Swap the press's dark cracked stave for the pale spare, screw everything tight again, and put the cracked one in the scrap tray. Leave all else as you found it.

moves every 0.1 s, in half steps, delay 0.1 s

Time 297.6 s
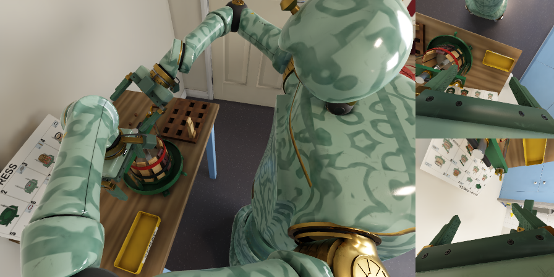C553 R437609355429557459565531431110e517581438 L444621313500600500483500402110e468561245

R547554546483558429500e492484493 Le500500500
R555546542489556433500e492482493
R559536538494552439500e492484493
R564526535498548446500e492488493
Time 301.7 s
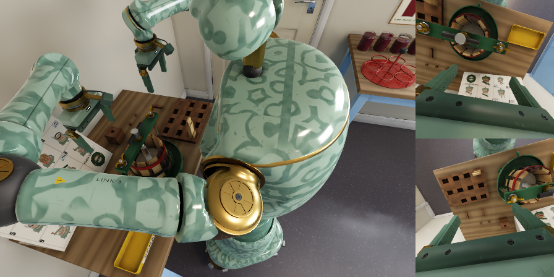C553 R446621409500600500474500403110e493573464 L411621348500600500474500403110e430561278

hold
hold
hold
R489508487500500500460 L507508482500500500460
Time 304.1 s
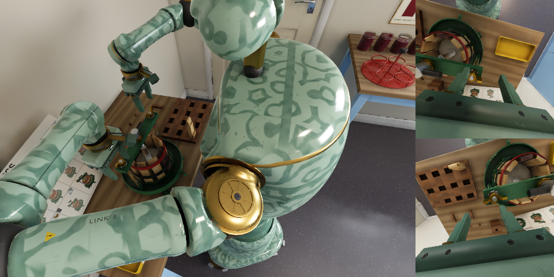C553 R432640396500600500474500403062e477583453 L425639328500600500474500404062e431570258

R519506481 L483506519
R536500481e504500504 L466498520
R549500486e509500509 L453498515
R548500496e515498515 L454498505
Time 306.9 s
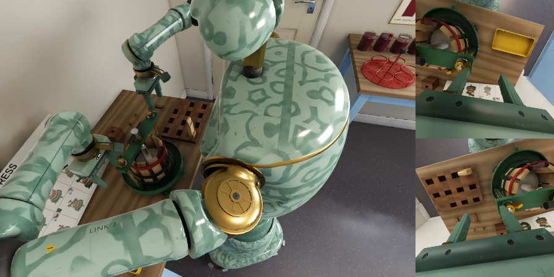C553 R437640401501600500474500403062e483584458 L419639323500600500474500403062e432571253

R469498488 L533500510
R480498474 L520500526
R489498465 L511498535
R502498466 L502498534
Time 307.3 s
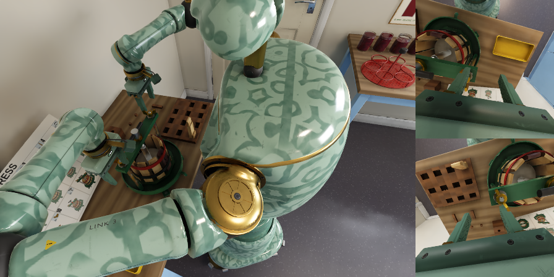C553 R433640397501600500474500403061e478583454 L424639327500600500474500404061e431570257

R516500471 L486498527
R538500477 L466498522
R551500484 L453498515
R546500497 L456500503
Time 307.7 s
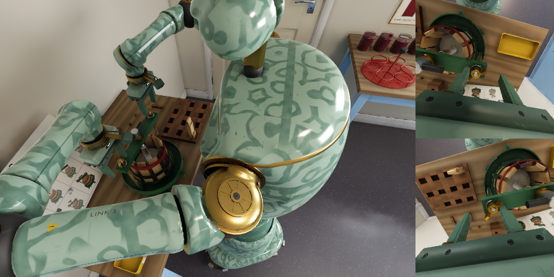C553 R439640392499600500474500404062e478582454 L418639332501600500473500404062e429570262

R533498510 L469500490
R522498524 L480498474
R514498533 L489498465
R500498534 L503498464
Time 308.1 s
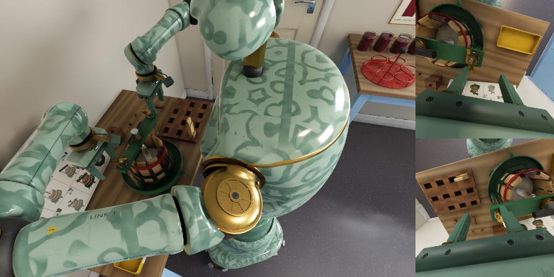C553 R444640396500600500474500403062e483582458 L413639328501600500473501404063e430572259

R484500529 L518498471
R464500521 L538498479
R453498515 L549500486
R456498505 L546500495
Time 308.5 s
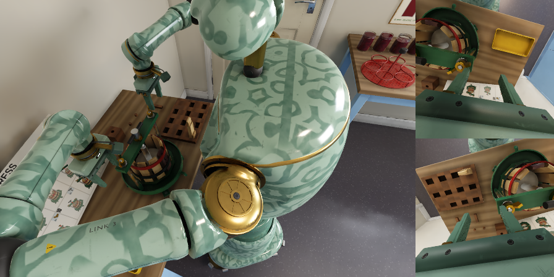C553 R437640401501600500474500403062e483583458 L420639323500600500474500403062e432571253

R469500490e479508482 L533498508
R482500475 L520498526
R491498465 L511498537
R502498466 L500500534
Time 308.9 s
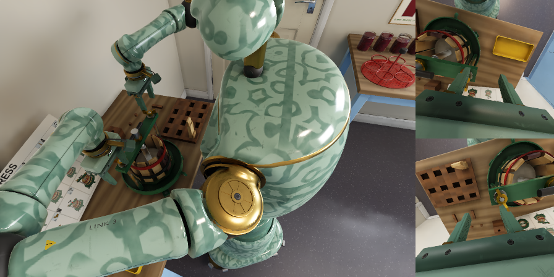C553 R433640397500600500474500403061e478583454 L424639327500600500474500403061e431569257

R516498471 L486500527
R536498477 L466498522
R549498482 L453498517
R546500495 L456498503
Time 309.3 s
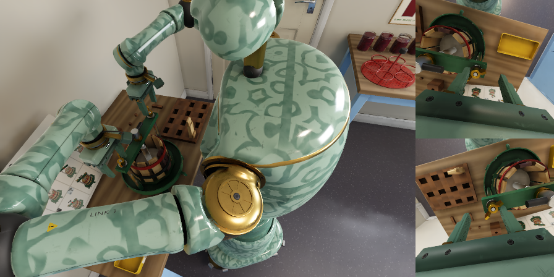C553 R439639392500600500474500403062e478582454 L418639332501600500473500404062e429570262

R533500510 L469500488
R522498526 L480498474
R513498535 L491498465
R500498534 L502498466
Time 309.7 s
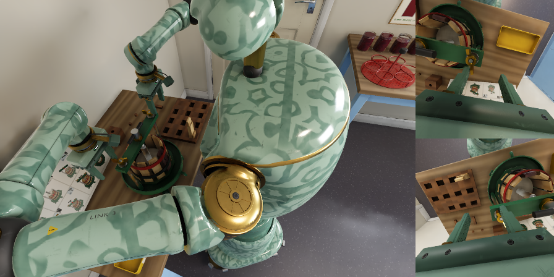C553 R444639396500600500474500403062e483582458 L413639328501600500473501404062e430571258

R484500527 L518498471
R464498521 L536498479
R451498514 L549500484
R456498503 L546500495
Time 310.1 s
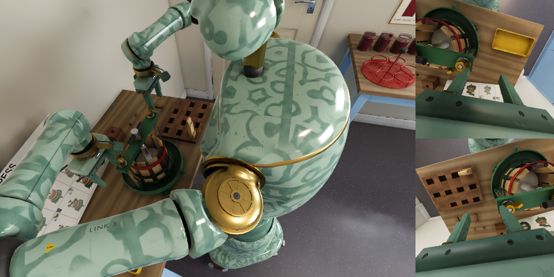C553 R437639401500600500474500403062e483583458 L420639323500600500474500403062e432571253

R471498488 L533498510
R482498475e477508480 L520498526
R490500467e478504478 L511500535
R502500466e483498483 L500500534e488504531
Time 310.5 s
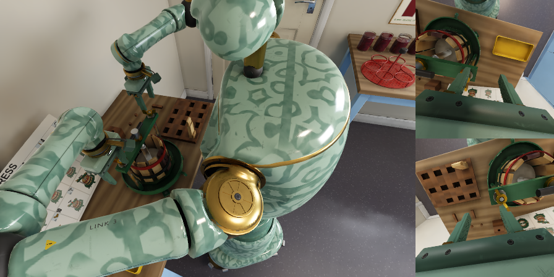C553 R433639397500600500474500403061e478583454 L424638327500600500474500404061e431569257

R516498471 L484498529
R538498477 L466498522
R549498482 L455498517
R535500491 L469500508
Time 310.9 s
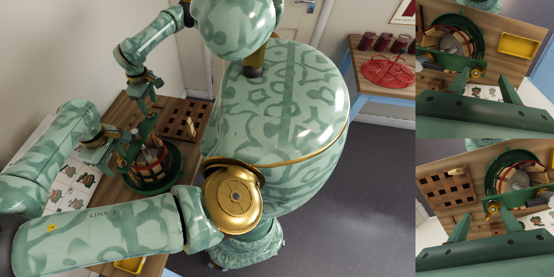C553 R439639392500600500474500403062e478582454 L418638332501600500474500404062e429571262

R512500497
L498498500
hold
hold
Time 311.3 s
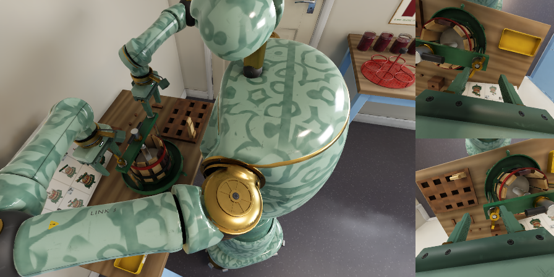C553 R441639391500600500474500403062e478581454 L416638333501600500474500404062e429571263

R491506491500502500500 L513508509500502502500
R477514482 L525514516
R477512482500502500500 L523512516500502500500
R485506489500502500460 L515508511500502500460
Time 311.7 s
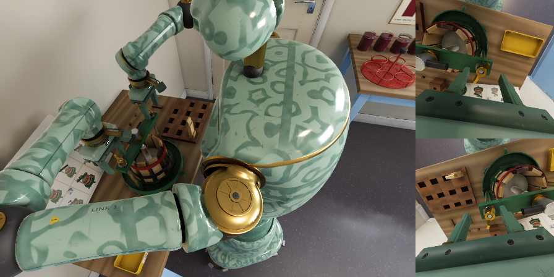C553 R437641389500600500473500404062e475583451 L420640335500600500472500404062e428571265

R492504493500502500460 L512504507500502500460
R498502498500500500460 L506502502500500500460
R502500500500500500483 L502502500500500500488
R502500500
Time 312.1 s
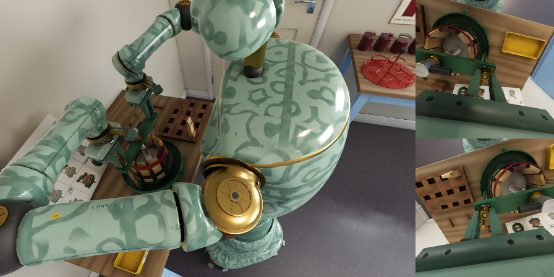C553 R436642388500600500472500404019e474583450 L421641336500600500472500404019e428571266

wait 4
R502490500 L500490500
R502478500 L500478500
R502466500 L500468500
R500464502 L498466498
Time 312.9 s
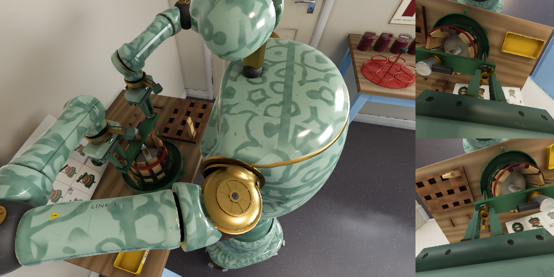C553 R436639388501600500472500404019e475580450 L421638336500600500472500404019e429569266

R493484512500498500500 L491486487
R482508527500496500500 L480510474
R467528546500496500500 L461534455
R458542559500494502500 L446550440
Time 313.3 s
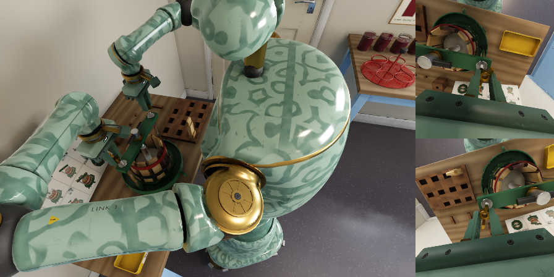C553 R433637392501600500474500403019e476582452 L418637332500600500471500404019e429571261

R460560557500492502500 L443562432500498500500
R466574550500492500500e507564509 L443568432
R473590538502492500500 L450580440
R480602531502490502500 L458592449
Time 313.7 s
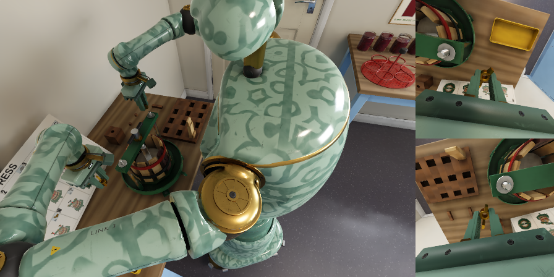C553 R425652404501600500479500402019e478595454 L405651318500600500472500404019e431582252

R482606527500490502500 L461600455
R482604525500492502500 L465602459502498502500
R482604525500492502500 L467604461
R482604523500490502500 L467604461
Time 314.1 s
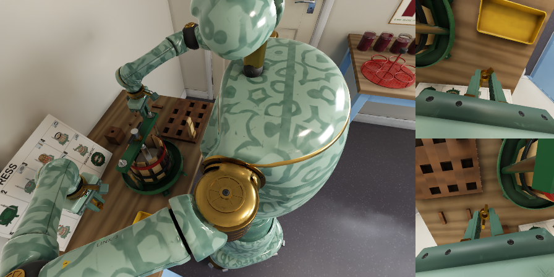C553 R421675410501600500486500401019e479609452 L397674308501600500473500404019e432596250

R482600523500490502500 L469600464
R484592521502492502500 L470592466
R489570517 L478570474
R491548509500496502500 L485548485
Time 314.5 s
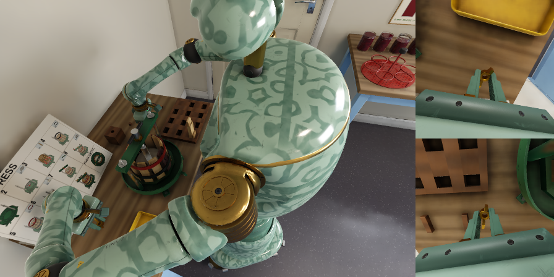C553 R417696415501600500492500400019e479619446 L390695299501600500473500404019e432607252

R496534504 L492534495
R500530500 L500530500
R500524500 L502524502
R500516500500500502526 L500516500500500500526
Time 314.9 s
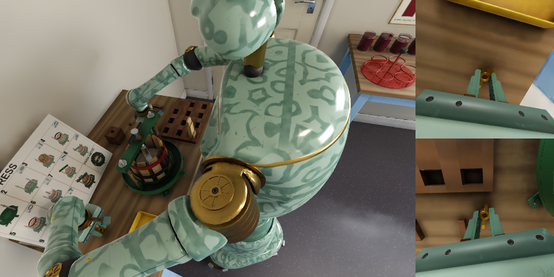C553 R416704416501600500494500400019e478623443 L389703298500600500473500404019e433612254

R500508498 L500506500
R502504500 L502502500
hold
hold
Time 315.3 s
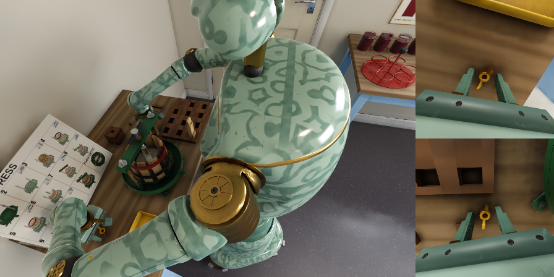C553 R416706416500600500494500400045e479624443 L389705298500600500473500404045e433612255

hold
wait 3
R500490500 L500490500
R500478500 L500480500
R502470500 L502470500
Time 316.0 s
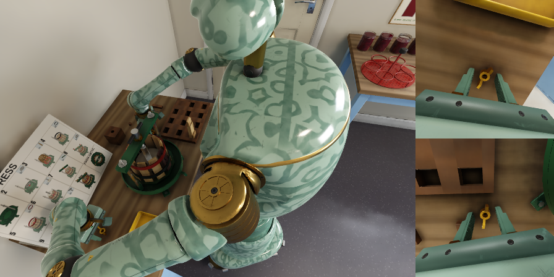C553 R416704416500600500493500400045e479623444 L388703298500600500473500404045e433611254

R502466498 L502466500
R504464496500502500500 L506464504
R507458490 L513458513
R511436485500504500500 L524436524e495458488
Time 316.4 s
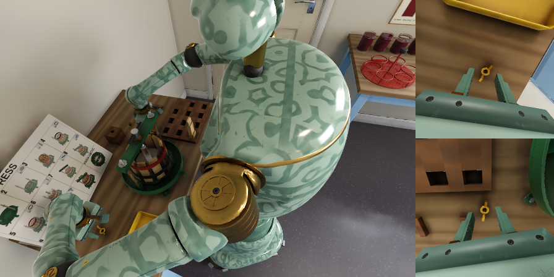C553 R417696415500600500493500400045e479619447 L390695300500600500473500404045e433607251

R516412479500508500500 L534412531
R518398475500508498500 L537398537
R520394475500508498500 L539394537
R520392473500508498500 L541392539
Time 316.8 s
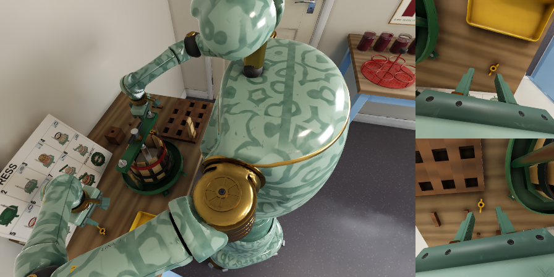C553 R420675410499600500487500401045e479608452 L397674307499600500473500404045e432595248

R520392473498508498500 L541392539
R520390473498508500500 L541392541
R520392473500508500500 L543396545
R525402466500508498500 L548406554
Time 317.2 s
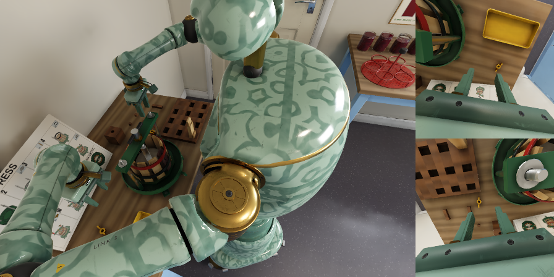C553 R424651404499600500481500402045e478594454 L406651316499600500473500404045e432582250

R531412454500508498500 L551416564
R540430443500508498500 L553430572
R545446437500508498500 L553444572498498498500
R538464447 L542460557
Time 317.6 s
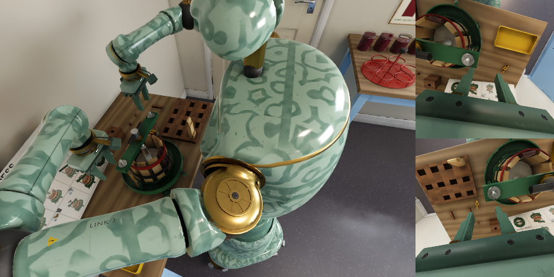C553 R432636393500600501475500403045e476581452 L417636331500600500474500403045e430570261

R527478462498504500500 L529474538
R514490479 L515488517
hold
L500498500
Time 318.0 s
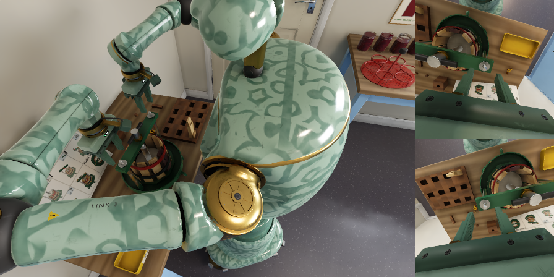C553 R436633388499600500474500404045e475578450 L421632336500600500474500403045e429567265

hold
hold
hold
R500516500 L500516500
R500534500500500498500 L500536502502502500500
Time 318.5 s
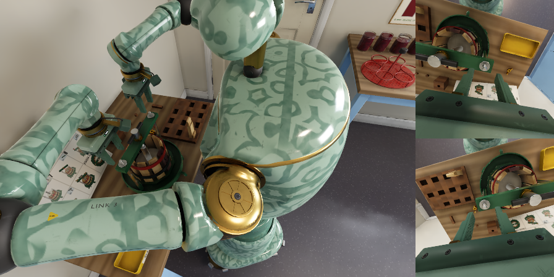C553 R436633388500600500474500404045e475579450 L421632336500600500474500403045e429568265

R500548500 L502550502
R500552500 L502552500
R502538500 L502536500
R502518500 L502516500
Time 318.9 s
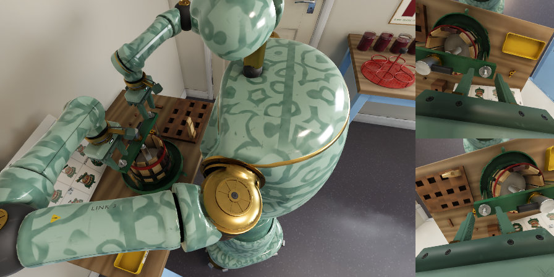C553 R436644388501600500474500404045e474585450 L421643336500600500473500404045e428574266

R502506500 L502506500
R502502498500498500471 L500502498500500502471
hold
R500500500 L500500500500500500500
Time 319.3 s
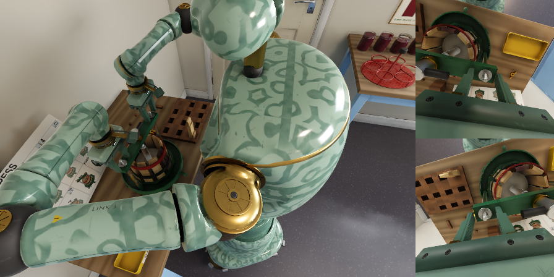C553 R436645388501600500474500403027e474586450 L421645336500600500473500404027e427574266

hold
hold
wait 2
R500486500 L502486500
R500470500 L502470500
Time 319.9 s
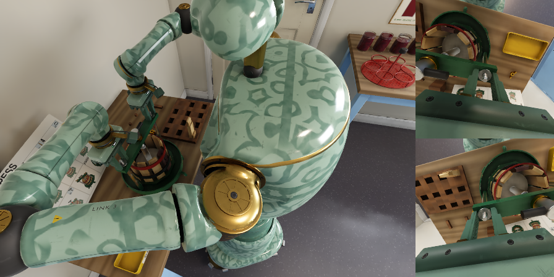C553 R436645388501600500474500403027e474585450 L421644336500600500473500404027e428574266

R502458500 L500458500
R502456502 L500458496
R497476516 L503476484
R491502535 L508502467
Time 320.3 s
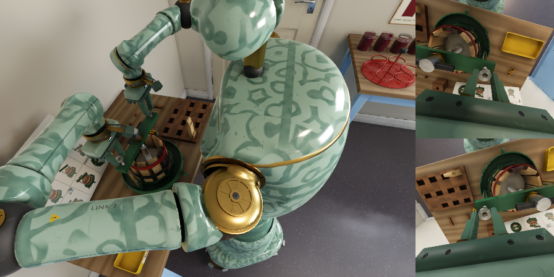C553 R436637388500600500475500403027e475580451 L421636336500600501473500404027e429569264

R485522563 L512522439
R480534585 L516532417
R482548587e535548537 L519536403
R482564579502502502500 L519540399
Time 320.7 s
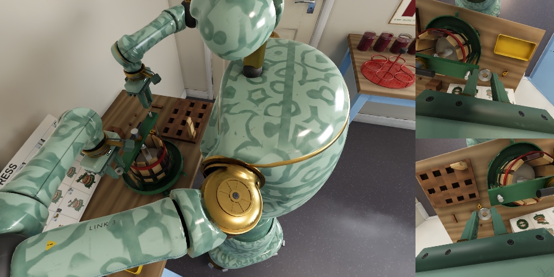C553 R432643403501600499474500403027e482588458 L424641321500600501473501404027e434574247

R485586563 L521552409
R488600551 L524566422
R489606545 L527582438
R489608543 L528592450
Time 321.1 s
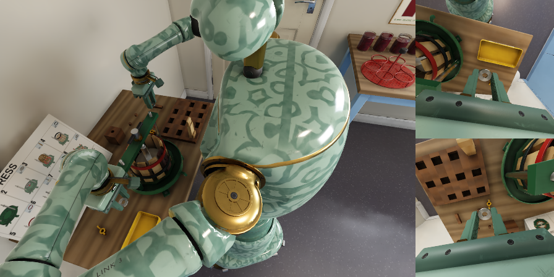C553 R429662417501600500474500404027e487601461 L428654302500600500473500404027e443584232

R489610541 L527596456
R491610539 L529598456
R491606537 L529598456
R491596535 L527598456
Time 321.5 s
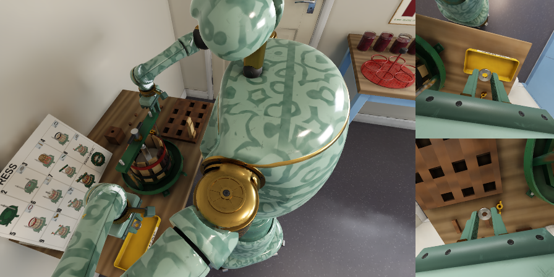C553 R427686426501600500474500404027e489613459 L434676292500600500473500404027e448595226

R492574527 L527594456
R495550518 L525584460502498500500e519528489
R497536508 L520564469e510518497
R498532500 L511544481
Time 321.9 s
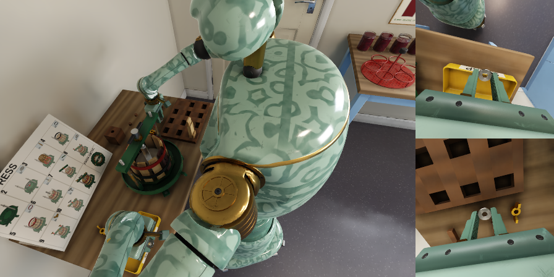C553 R426701432501600500474500404027e489619456 L440696283500600500474500403027e452602224

R498524498 L507534492
R500516498500500500518 L502530498
R500508498 L500524500
R500502500 L500516500500500500518
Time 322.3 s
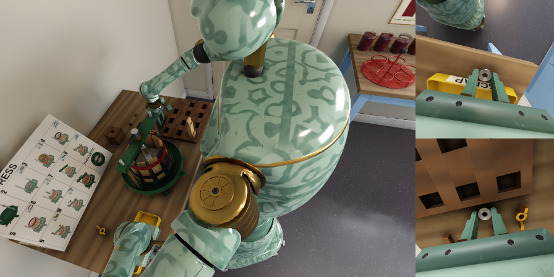C553 R425706431501600500474500404044e488622454 L441704281500600500474500403027e451605225

L500506500
R502500500 L500502500
hold
L502500500
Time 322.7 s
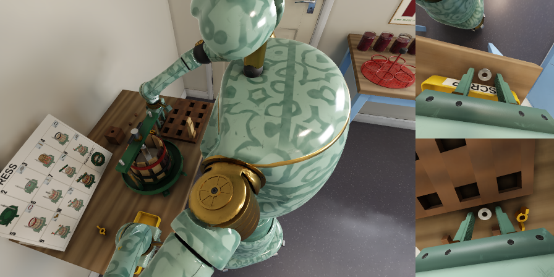C553 R425706431500600500474500404045e488622454 L441705282500600500474500403045e451606226

R500498500
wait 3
R500480500 L500480500
R500462498500498502515 L500462502500502500481
R503456492500492504500 L505460512500510500500
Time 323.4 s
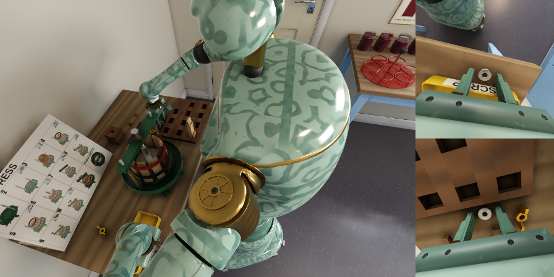C553 R425703432500600500474500403045e489620456 L441703282500600500474500404045e452604224

R503456486502484504500 L510466529500520500500
R500438474502472506500 L516454553500536500500
R503418464501462510500 L523440574500552500500
R503404458499456512500 L526430586500560500500
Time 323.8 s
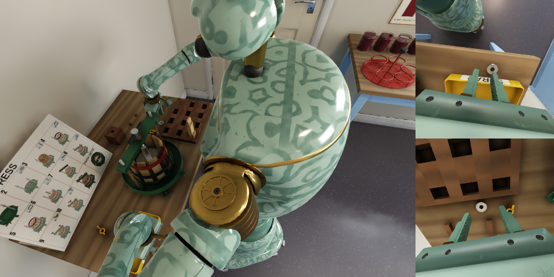C553 R425691427495600501490500401060e491614460 L443693290500600500454500411026e447602229

R503398456499454512500 L530426590500564500500e434474575
R501394452499452512500 L530424590500564500500e431460589
R502394450497450512500 L528424590500564500500e439458596
R503396452495450512500 L528428586500560500500
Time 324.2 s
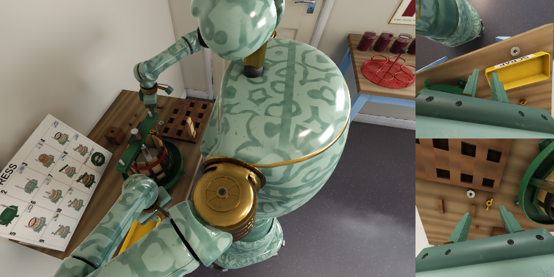C553 R426669417486599497525500403060e492605463 L450677310500600500418500442026e433594247

R503396452493452512500 L526434578500556500500
R504394450493452512500 L520450562500544500500
R504396448493450510500 L511468541500528498500
R505408438491450509500 L507484519500512498500
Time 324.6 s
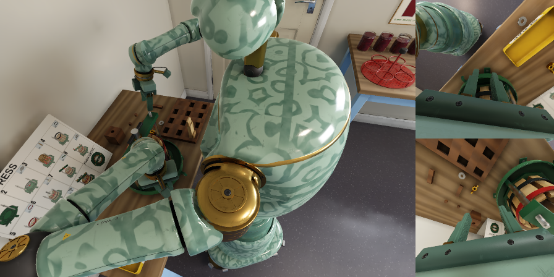C553 R426646407480597486558500419060e490597464 L454664326500600500403500477026e427587263

R507424428489452509500 L502494504502504500500
R510450413489452507500
R511474399489452507500
R512490393487454507500
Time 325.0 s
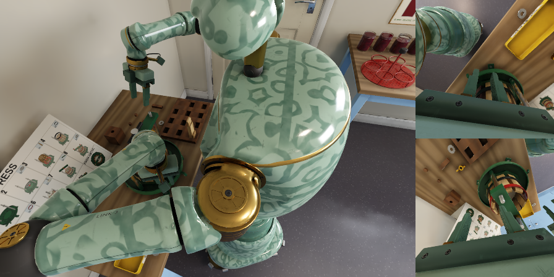C553 R428632390482594472584500446060e483595459 L455663327500600500402500480026e426587264

R511498399488458505500
R510500422492468503500
R508498448494480502500
R506498474496490500500
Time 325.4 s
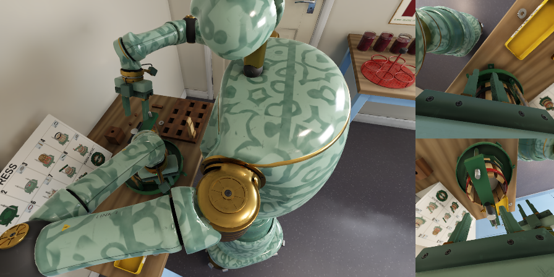C553 R430631370488591461596500471060e476598451 L455663327500600500402500480026e426587264

hold
L502500500
hold
R500502500
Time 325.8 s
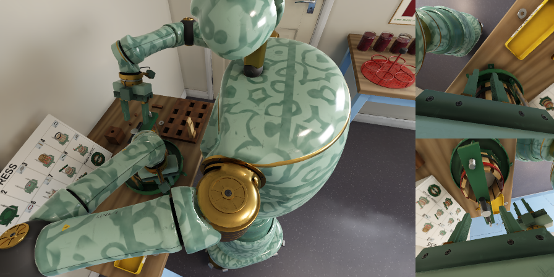C553 R431631369490591459597499474060e475598451 L455663327500600500402500480026e426587264

R498514494
R497530488
R495546480500502502500
R494558475
